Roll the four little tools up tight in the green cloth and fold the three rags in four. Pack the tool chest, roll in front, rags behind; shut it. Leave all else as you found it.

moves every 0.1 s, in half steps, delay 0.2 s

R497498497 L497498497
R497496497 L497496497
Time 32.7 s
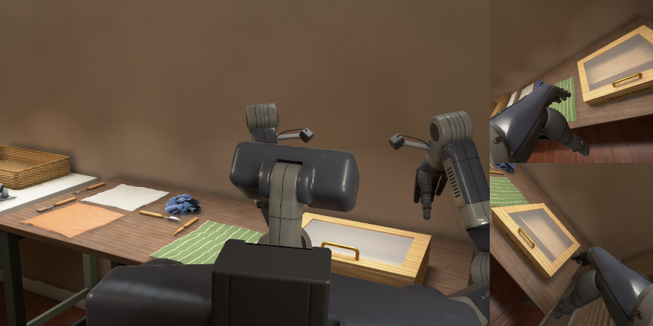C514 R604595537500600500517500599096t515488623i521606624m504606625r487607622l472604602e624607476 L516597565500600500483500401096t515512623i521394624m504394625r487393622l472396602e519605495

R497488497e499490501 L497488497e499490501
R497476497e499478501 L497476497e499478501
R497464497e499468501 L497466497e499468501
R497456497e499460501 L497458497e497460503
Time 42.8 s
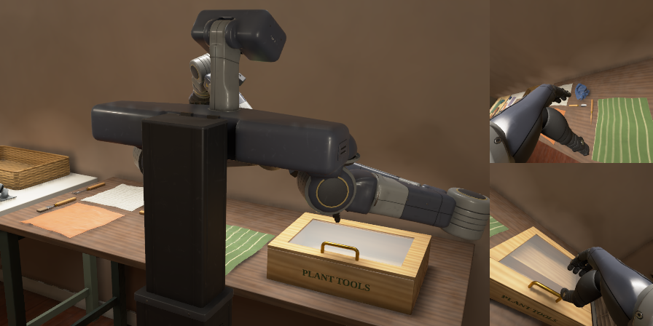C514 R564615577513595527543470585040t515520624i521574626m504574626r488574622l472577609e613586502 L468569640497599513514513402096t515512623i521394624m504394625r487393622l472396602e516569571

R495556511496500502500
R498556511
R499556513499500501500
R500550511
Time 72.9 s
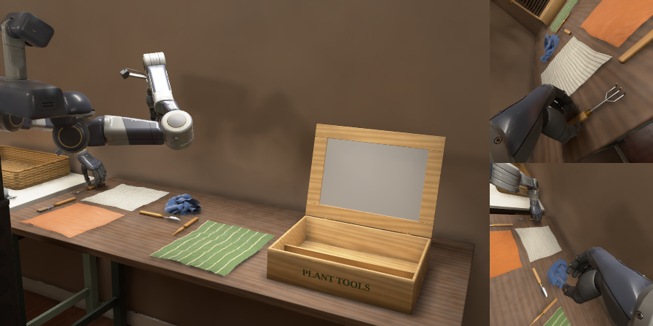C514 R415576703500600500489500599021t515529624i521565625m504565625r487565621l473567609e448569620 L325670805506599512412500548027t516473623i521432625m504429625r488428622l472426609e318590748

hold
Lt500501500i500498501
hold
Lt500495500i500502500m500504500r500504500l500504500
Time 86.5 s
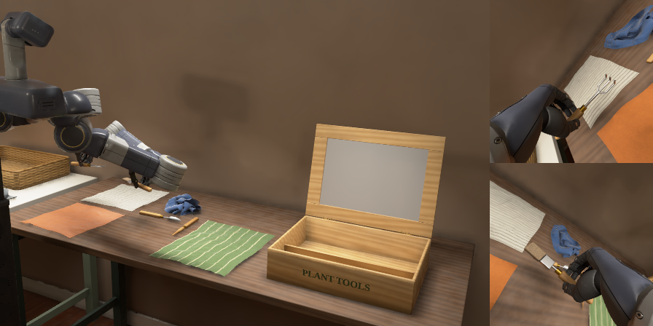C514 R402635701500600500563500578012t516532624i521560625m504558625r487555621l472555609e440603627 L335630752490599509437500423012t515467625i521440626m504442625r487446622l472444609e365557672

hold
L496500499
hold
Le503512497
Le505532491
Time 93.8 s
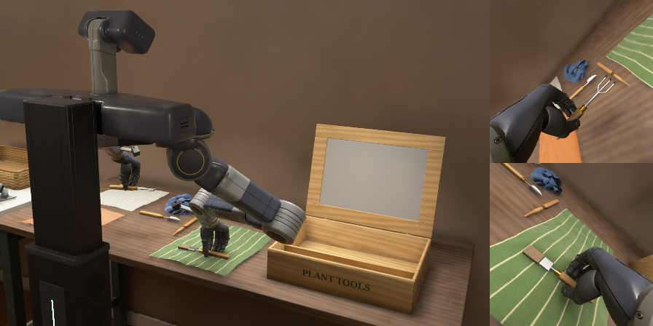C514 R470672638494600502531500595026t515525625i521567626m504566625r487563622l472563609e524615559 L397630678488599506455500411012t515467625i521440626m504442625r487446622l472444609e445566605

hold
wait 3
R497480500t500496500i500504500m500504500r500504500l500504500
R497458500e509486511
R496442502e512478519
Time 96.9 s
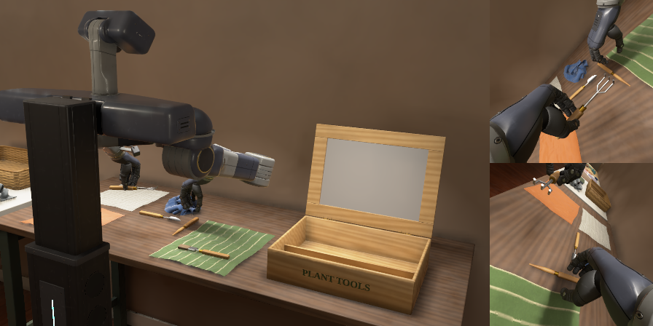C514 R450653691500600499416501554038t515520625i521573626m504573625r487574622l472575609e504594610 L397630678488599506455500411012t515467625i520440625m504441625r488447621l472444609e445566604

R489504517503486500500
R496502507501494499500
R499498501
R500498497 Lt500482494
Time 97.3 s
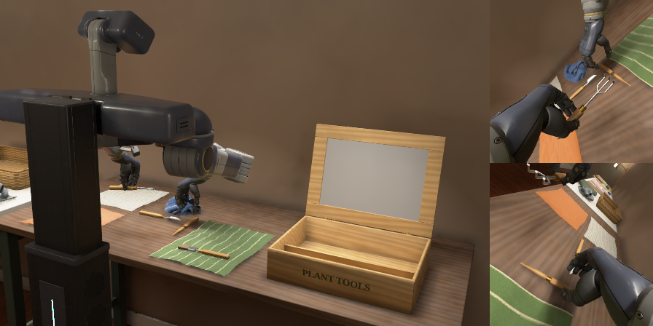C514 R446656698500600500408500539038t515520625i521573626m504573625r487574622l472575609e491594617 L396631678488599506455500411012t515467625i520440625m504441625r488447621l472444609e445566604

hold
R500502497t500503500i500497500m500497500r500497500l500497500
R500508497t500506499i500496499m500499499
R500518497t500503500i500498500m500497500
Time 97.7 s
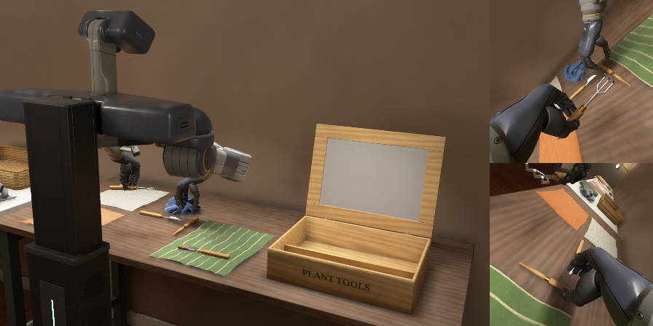C514 R446655699500600500408500539038t515520625i521573626m504573625r487574622l472575609e489593618 L397630678488599506455500411012t515467625i520440625m504441625r488447621l472444609e445566604

R500528497t500505499i500497500m500499500
R500534497t500499500i499500500
R500540497
R500544497i500501500
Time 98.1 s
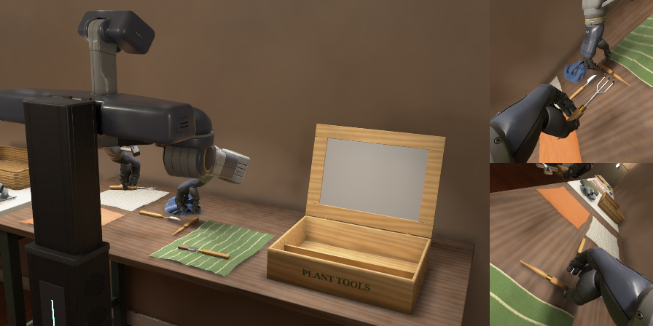C514 R446660699500600500408501539031t515525624i521570625m504571625r487571622l473572609e488595618 L397630678488599506455500411012t515467625i520440625m504441625r488447621l472444609e445566604

R499540499
R500534497
R498526496
R498516496
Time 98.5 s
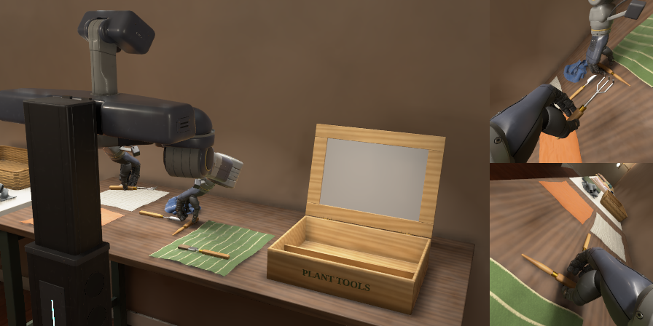C514 R446668699500600500408501539031t515524624i521570625m504570625r487571622l473572609e482598618 L397630678488599506455500411012t515467625i520440625m504441625r488447621l472444609e445566604

R500506497
hold
Ri500501500 Lt501482494i500508498
hold
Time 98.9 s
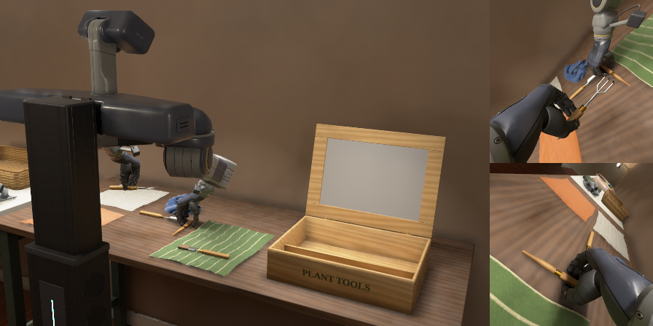C514 R446673699500600500408500539031t515524624i521569625m504570625r487571622l473572609e478599619 L396630678488599506455500411012t515467625i520440625m504441625r488447621l472444609e445566604

Rt500504500i500497500m500496500r500496500l500496500
Rr500495500l500495500
Ri500496500m500495500r500495500l500495500
Rt500504500i500495500m500495500r500495500l500495500
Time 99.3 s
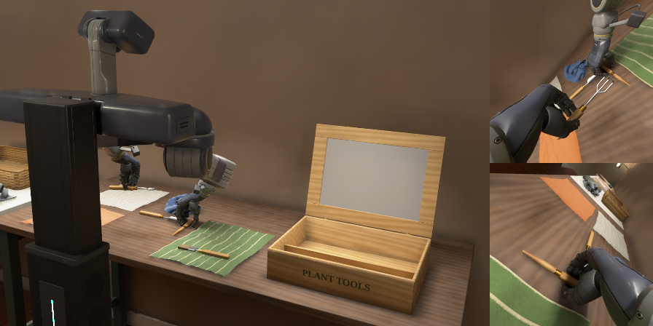C514 R446673699500600500408500539031t515524624i521569625m504570625r487570622l473572609e478599619 L397631678488599506455500411012t515467625i521439626m504441625r488447621l472444609e445566605

Rt500504500m500495500r500495500l500495500
R503504494i500495500m500495500r500495500l500495500
Rt500504500i500494500m500495500r500495500l500495500
Rt499504500i500493499m500495500r500495500l500495500
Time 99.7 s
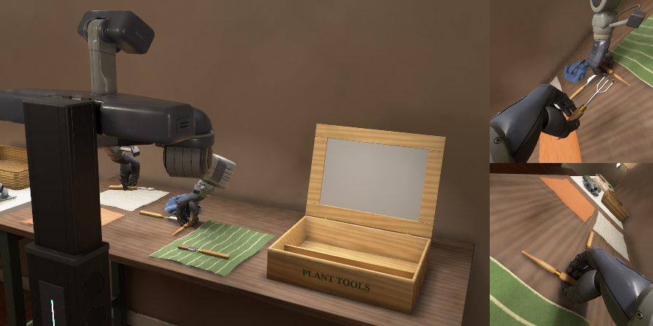C514 R446672699500600500408500539021t515529624i521567626m504563625r487563622l473565609e478599619 L396631678488599506455500411012t515467625i521439626m504441625r488447621l472444609e445566605

Rt499499500i500492499m499500500r500495500l500495500
Ri499493500m500501500r500494500l500495500
Rt500504499i499498499m500498499r500499499l500498500
Rt501513497i499496498m500496499r500498499
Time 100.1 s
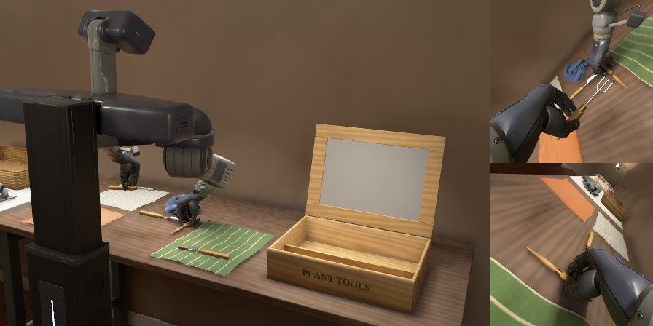C514 R446672699500600500408500539014t516531624i522561626m504560626r487558622l473558609e478599619 L396630678488599506455500411012t515467625i521439626m504441625r488447621l472444609e445566605

Rt502520494i500494497m500494498
Rt501519494i500492497
Ri500490497r501498499
Rm501495498
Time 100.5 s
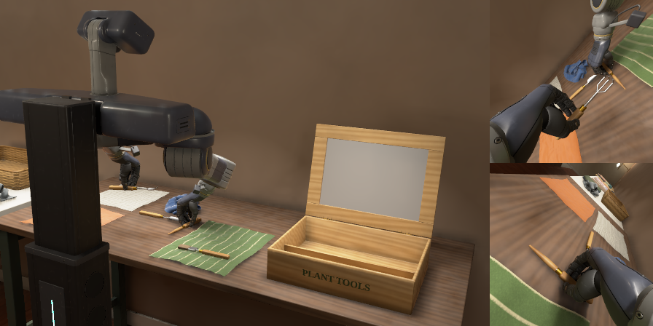C514 R446673699500600500408500539013t516532624i521561625m504559625r487556622l473556609e478599619 L396630678488599506455500411012t515467625i521439626m504441625r488447621l472444609e445566605

hold
hold
R503484494
R503462494e535486497
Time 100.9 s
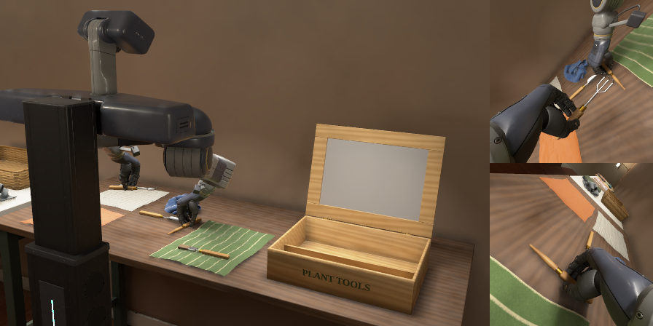C514 R446673699500600500408500539012t516533624i521561625m504559625r488556622l473556609e478599619 L396630678488599506455500411012t515467625i521439626m504441625r488447621l472444609e445566605

R503436494e549476497
R507424490e555474494
R522430479500510500500e574480479 Lm500508496r500499500
R537444469500522500500
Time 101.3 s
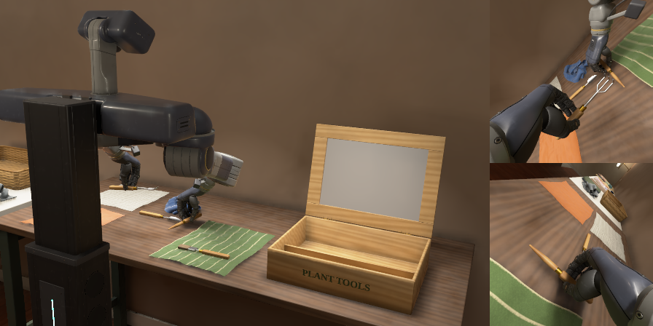C514 R446667699501600500408501539012t516533624i522561626m505559625r488556622l473556609e485597618 L397631678488599506455500411012t515467625i521439626m504441625r488447621l472444609e445566605

R554460457500530500500
R562470448500534500500
R565474446501536501500e588492432
R562476446500536503500e578484431
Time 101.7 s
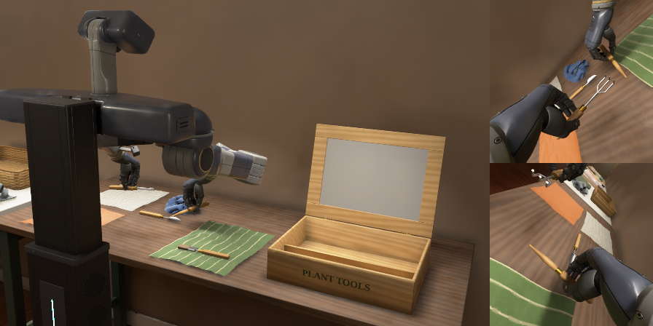C514 R454653693501600500414501551012t516533624i522561626m505559625r488556622l473556609e504594610 L396631678488599506455500411012t515467624i521439626m503441625r488446621l472444609e445566605

R563476447499536501500
R563478447499536499500
R563476447499538499500
R563476447499538501500e546476431
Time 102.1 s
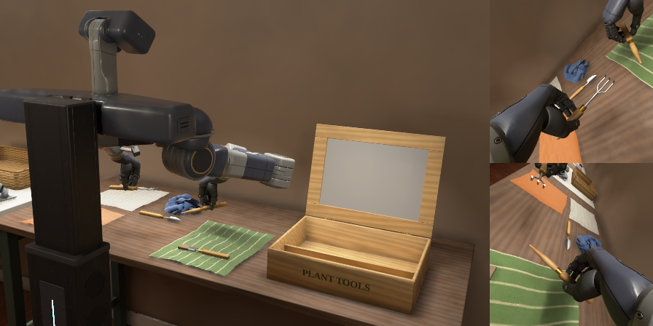C514 R468648681500600500432500573012t516533624i522561626m505559625r488556622l473556609e522591594 L397630678488599506455500411012t515467624i521439626m503441625r488446621l472444609e445566605

R563478447499536501500e540474431
R563478447500536500500e533478432
R562482446499536499500e528482433
R560484444499536499500e523486429
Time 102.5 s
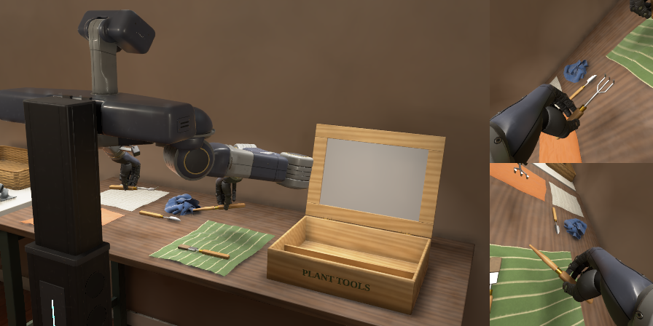C514 R483643670500600500454500589012t516533624i522561626m505559625r488556622l473556609e532586578 L397630678488599506455500411012t515467624i521439626m503441625r488446621l472444609e445566605

R558488442500536500500e518488429
R556492440500536500500
R555494439500536500500
R555494439499536499500
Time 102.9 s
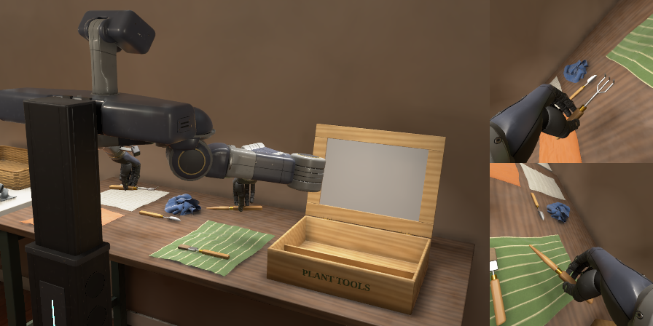C514 R496640658500600500480500598012t516533624i522561626m505559625r488556622l473556609e537583562 L397630678488599506455500411012t515467624i521439626m503441625r488446621l472444609e445566605

R555494439499536499500e501496429 Li500509497r500498501
R553494440500536500500e496494434
R549494445500532500500t500516495m500494498r500499499
R542494452499528499500
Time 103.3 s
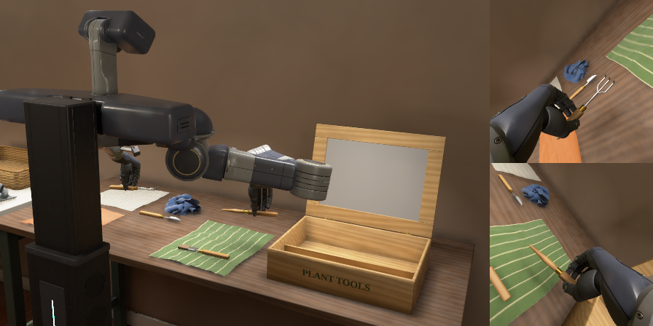C514 R509639644500600500508500600012t516533624i522561626m505559625r488556622l473556609e538583545 L397630678488599506455500411012t515467624i521439626m503441625r488446621l472444609e445566605

R531496464499522499500
R519498477500514500500
R508498488
R501498496499502499500
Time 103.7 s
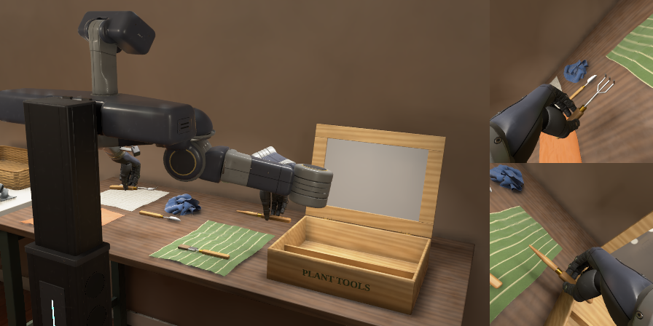C514 R519638634501600500529499596012t516533624i522561625m504558626r487556621l473556609e536583533 L397630678488599506455500411012t515467625i521440626m503441625r488445622l472444609e445566605

hold
R496498499500500500500
hold
L499498499
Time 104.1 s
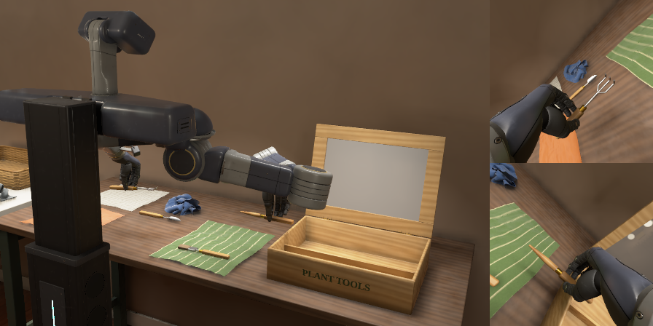C514 R520638632501600500532500595012t516533624i522561625m504558626r487556621l473556609e536583532 L397630678488599506455500411012t515467625i521440626m503441625r488445622l472444609e445566605

R497498500 L499498501
L502496504500498500500e499506499
L505494510e501514496
L507492512500498500500e503516491
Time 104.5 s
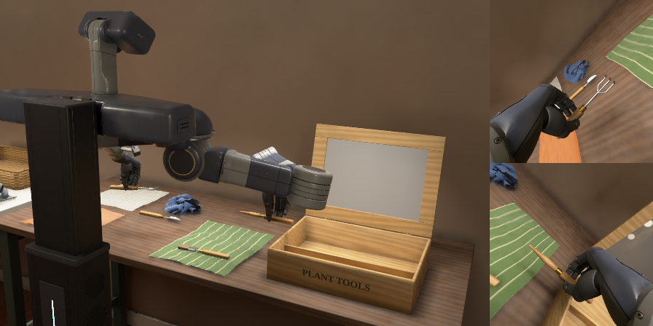C514 R520638632500600500532500595012t516533624i522561625m504558626r487556621l473556609e536583532 L397630678488599506455500411012t515467625i521440626m503441625r488445622l472444609e445566605

Ri499491497m500494497r500499500 L510490512500496500500e501522490
L515486517500496500500e501524490
L520484519500496500500e501528487
L525486520500494500500e498538487
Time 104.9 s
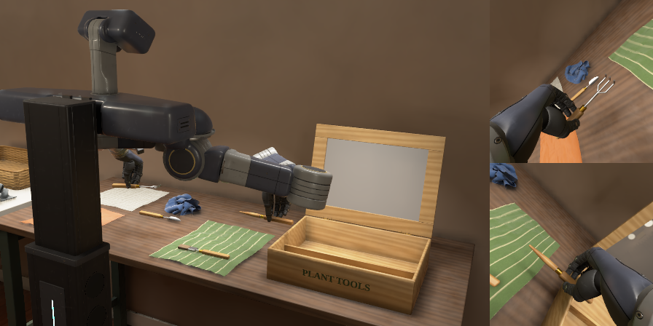C514 R520638632500600500532500595012t516533624i522561625m504558626r487556621l473556609e536583532 L399629680487599506456500410012t515467625i521440626m503441625r488445622l472444609e445570603

L529482522500494500500e497540489
L535480522499496499500e497546492
L543480521499496499500e494554492
L550480520499496501500e489562495
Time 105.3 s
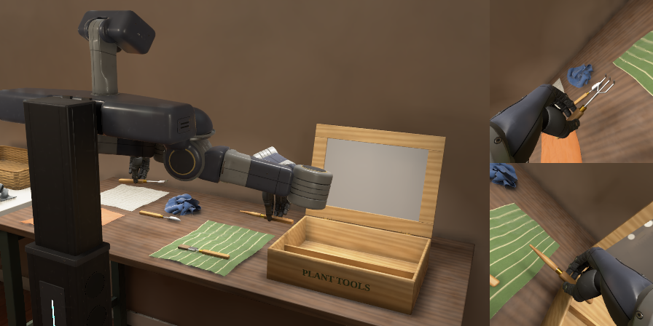C514 R520638632500600500532500595012t516533624i521561625m504558625r487556621l473556609e536583532 L405625685487599505460499408012t515467625i521440626m503441625r488445622l472444609e445577600

L560482515499496501500e484570493
L570484508499496499500e480576492
L581490499499496499500e473580494
L589498490e466580495
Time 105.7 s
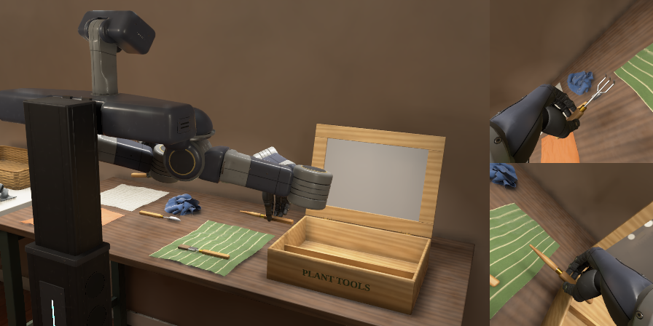C514 R520638632500600500532500595012t516533624i521561625m504558625r487556621l473556609e536583532 L417621689486599503463498407012t515467625i521440626m503441625r488445622l472444609e443590598

L593502483499504499500e463576504
Rt499516495 L597504478499514499500e462566517
L597506473497522500500e463558522
L596512459497528500500e460556523
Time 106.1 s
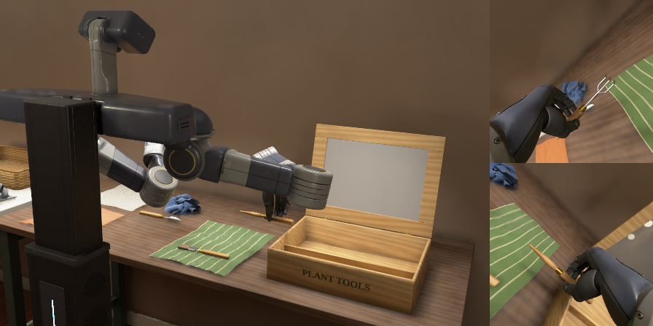C514 R520638632500600500532500595012t516533624i521561625m504558625r487556621l473556609e536583532 L436620687486599502463497407012t515467625i521440626m503441625r488445622l472444609e436607598

L590522442499530499500e452558519
L580518435499530499500e455548521
L563492450496528499500e474520539
L552454474496526499500e499488562
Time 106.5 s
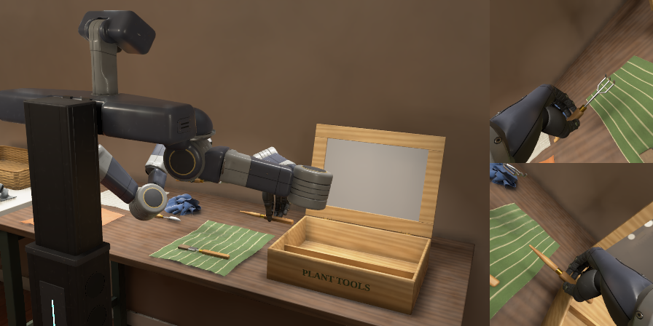C514 R520638632500600500532500595012t515532624i521561625m504558625r487556622l473556609e536583532 L457623678485599504446495416012t515467625i521440626m503441625r488445622l472444609e427621602

L544426492497524500500e514466579
L535414495497522500500e514456584
L531418488497522500500e508452585
L528430476497522500500e498456581
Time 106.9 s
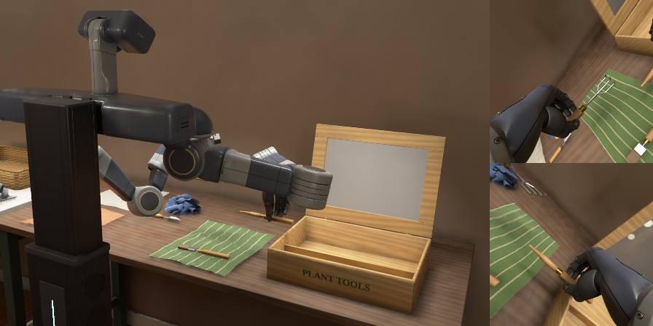C514 R520638632500600500532500595012t515532624i521561625m504558625r487556622l473556609e536583532 L470616671485599504431492428012t515467625i521440626m503441625r488445622l472444609e425620613

L522448474497518500500e487464575
L513466477499514499500e475472570
L508478477499514499500e470474567
L509484473497514500500e467472565
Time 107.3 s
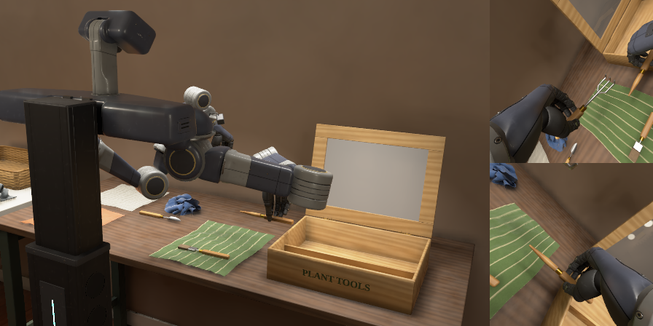C514 R520638632500600500532500595012t515532624i521561625m504558625r487556622l473556609e536583532 L476603667484599505422490439012t515467625i521440626m503441625r488445622l472444609e425611631

L509492462497516500500e468472558
L504518440497520503500e465490544
L491554428496520504500e457520525
L480566437497512503500t502482494m501509495e450528521
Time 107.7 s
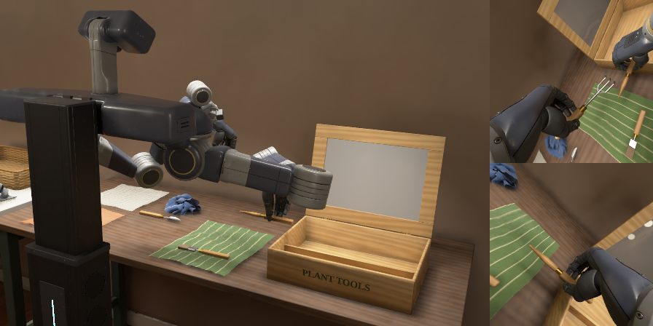C514 R520638632500600500532500595012t515532624i521561625m504558625r487556622l473556609e536583532 L479599661483598506415489449012t515467625i521440626m503441625r488445622l472444609e418606645

L479554458497500500500e453512527
L482542475496486502500e461492532
L483538486496476502500e468482531
L480540492497474503500t500482494m501508496r500501500e466484531
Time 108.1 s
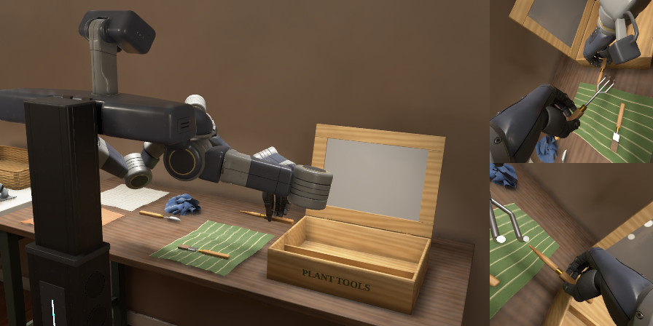C514 R520638632500600500532500595012t515532624i521561625m504558625r487556622l473556609e536583532 L477610649481598506411486457012t516467625i521440626m504442625r488445622l472444609e408609651

L476544494499474501500e467486527
Rm500493497 L472544498499476501500e464490524
L469546504497478500500e464490521
L466546507497478500500e458494521
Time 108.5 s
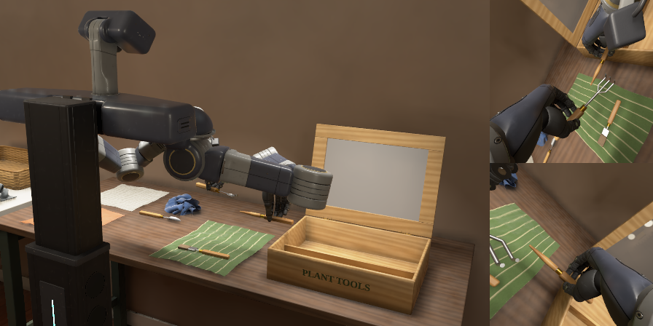C514 R520638632500600500532500595012t515532624i521561625m504558625r487556622l473556609e536583532 L472621646479598500421483441012t516467625i521440626m504442624r488445622l472444609e401606657

L465542508499480501500e462494517
L466538510499482501500e465494514
L468536508499484501500e466496512
L471530508499488501500e471496511
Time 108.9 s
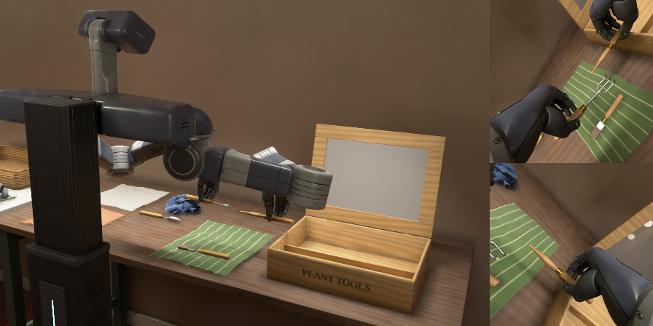C514 R520638632500600500532500595012t515532624i521561625m504558625r487556622l473556609e536583532 L465631647478597495432481429012t516467625i521440626m504442624r488445622l472444609e392604662

L473524508499490501500m500507497r500502499e475494509
L476520505499490501500e478496506
L482516505500492500500e482498505
L486510503500496500500e489498503
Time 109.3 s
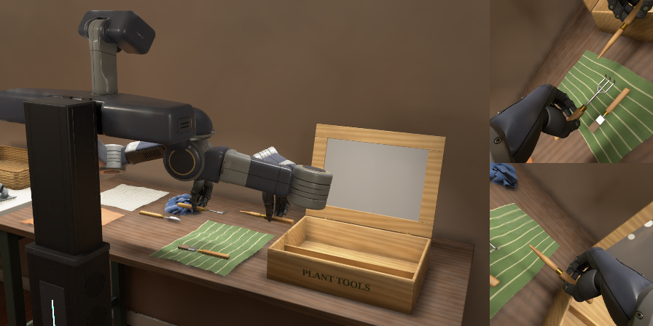C514 R520638632500600500532500595012t515532624i521561625m504558625r487556622l473556609e536583532 L459638649478597492440480423012t516467625i521440626m504442624r488445622l472444609e385603664

L490506502500498500500e492498503
hold
hold
L501508499
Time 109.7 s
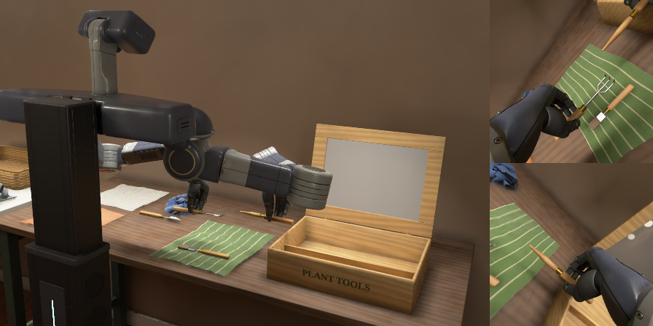C514 R520638632500600500532500595012t515532624i521561625m504558625r487556622l473556609e536583532 L457641650478597490443479420012t516467625i521439626m504442625r488446622l472444609e383603665

L506522497500498500500
L510536493
L515546490
L518552490499498499500
